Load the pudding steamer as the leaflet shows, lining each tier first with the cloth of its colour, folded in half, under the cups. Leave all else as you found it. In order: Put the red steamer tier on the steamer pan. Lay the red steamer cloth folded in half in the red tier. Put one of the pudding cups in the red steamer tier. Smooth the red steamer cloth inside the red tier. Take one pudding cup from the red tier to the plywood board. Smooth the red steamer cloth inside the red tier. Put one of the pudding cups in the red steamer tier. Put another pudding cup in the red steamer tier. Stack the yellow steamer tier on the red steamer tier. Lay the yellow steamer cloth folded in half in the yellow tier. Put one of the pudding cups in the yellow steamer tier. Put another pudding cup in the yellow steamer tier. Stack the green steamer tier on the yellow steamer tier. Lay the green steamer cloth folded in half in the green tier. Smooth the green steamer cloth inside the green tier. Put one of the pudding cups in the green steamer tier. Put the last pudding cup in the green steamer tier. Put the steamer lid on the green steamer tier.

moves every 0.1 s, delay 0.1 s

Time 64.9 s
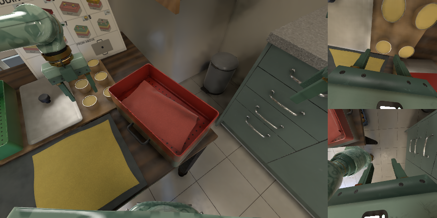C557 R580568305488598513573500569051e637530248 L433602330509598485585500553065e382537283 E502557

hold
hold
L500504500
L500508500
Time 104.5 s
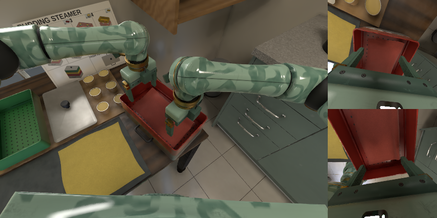C557 R516613309500600500569500572100e587560300 L482613342500600500571500570100e418545308 E502557

R501522500e499519493 L501522501e504518499
R500518499e499514494 L501518500
R500512499e499510496 L501512500
R500506499 L500506500
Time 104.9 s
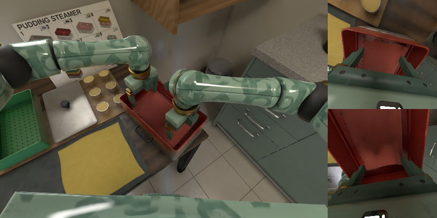C557 R516622309500600500571500571100e587567297 L482622343500600500571500571100e420551308 E502557

hold
hold
hold
R500501500 L500501499
R500503500500500499503 L500503500500500500505
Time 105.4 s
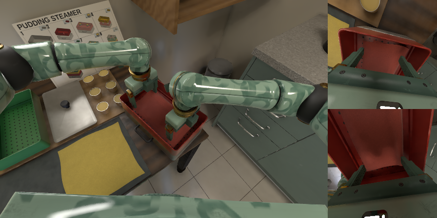C557 R516623309500600501571500571100e587568296 L482622343500600500571500571100e420552307 E502557

R500505499 L501505501
R500506499 L501506501501500500500
R500506499501500500500 L501506500
R500506500 L501507499
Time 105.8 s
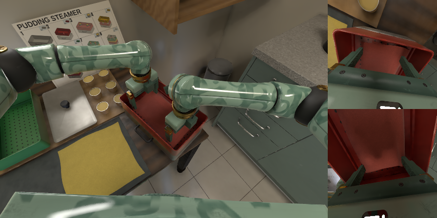C557 R516625309501600501571499571103e587569296 L482625343500600501571499571105e421553307 E502557

R500506500 L500507500
R500505500 L500505500500500499500
R500504499 L501503499
R500503499 L500502499
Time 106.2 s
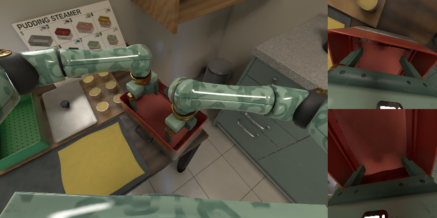C557 R516628309501600501571499571103e586571295 L483628343501600501571499571105e421555307 E502557

L500502500
hold
hold
R499503499500500500496 L499501498500500500494
R499503498500500500493 L497501497500500500490
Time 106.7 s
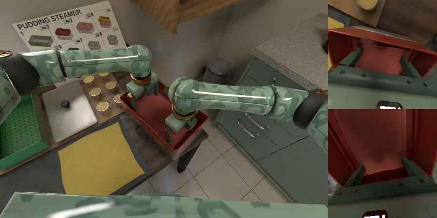C557 R516628309500600501571499571103e587571295 L483628343501600501571499571105e421556307 E502557

R498503497 L496502497500500500490
R498503497500500499496 L497502497500500501490
L497502497
R499503498 L497502497
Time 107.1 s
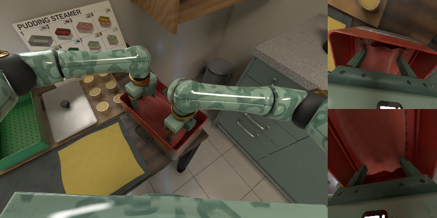C557 R515628308501600501571499571092e586571295 L482628342501600501571499571085e420556307 E502557

hold
hold
hold
R500502499499500501500 L499501499498500501500
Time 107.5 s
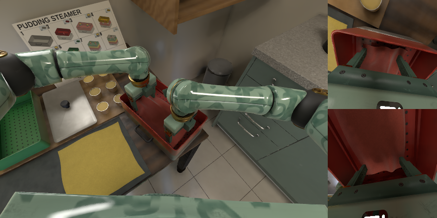C557 R515628308501600501571499571092e586571296 L481628342501600501571499571085e419555307 E502557

R500501499497500502500 L499500499497500502500
R500500499497500503500 L499499500497500503500
R500500499497500503500 L499499500496500504500
R499501498497500503500 L499500499
